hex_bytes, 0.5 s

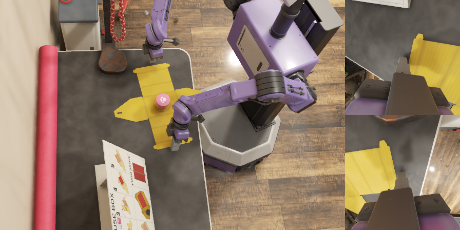R 80 1636 991, -1 100 -1, -31 1 95, 0. L 175 1633 595, -8 91 -41, -23 38 90, 0. Base. Camera 1654, 9 91 41, 99 -10 0

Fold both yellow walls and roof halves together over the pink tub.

77A7FC8698067CE7C8FE98167D385344C6387F0FFF800800800
